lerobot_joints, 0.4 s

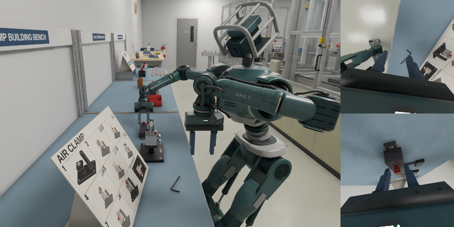R joints 97 75 -116 90 -39 58 94, 458 -325 48, 14 70 -70, -98 20 0, 36. L joints 118 76 -104 114 101 -99 -64, 382 358 180, 1 0 -100, 98 -21 1, 50. Torso joints 337. Base. Camera 661 1001 517, -25 -92 -30, -97 26 0
{"right_j1.pos": 96.5, "right_j2.pos": 74.5, "right_j3.pos": -115.8, "right_j4.pos": 90.0, "right_j5.pos": -39.5, "right_j6.pos": 57.9, "right_j7.pos": 94.0, "right_grip.pos": 33, "left_j1.pos": 118.3, "left_j2.pos": 75.7, "left_j3.pos": -103.7, "left_j4.pos": 113.7, "left_j5.pos": 101.4, "left_j6.pos": -99.5, "left_j7.pos": -64.3, "left_grip.pos": 45, "t1.pos": 337.0, "forward.pos": 0.0, "left.pos": 0.0, "turn_left.pos": 0.0}

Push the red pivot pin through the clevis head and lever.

{"right_j1.pos": 96.5, "right_j2.pos": 74.6, "right_j3.pos": -115.8, "right_j4.pos": 90.0, "right_j5.pos": -39.5, "right_j6.pos": 58.0, "right_j7.pos": 94.0, "right_grip.pos": 0, "left_j1.pos": 118.3, "left_j2.pos": 75.7, "left_j3.pos": -103.7, "left_j4.pos": 113.6, "left_j5.pos": 101.4, "left_j6.pos": -99.5, "left_j7.pos": -64.3, "left_grip.pos": 45, "t1.pos": 337.0, "forward.pos": 0.0, "left.pos": 0.0, "turn_left.pos": 0.0}
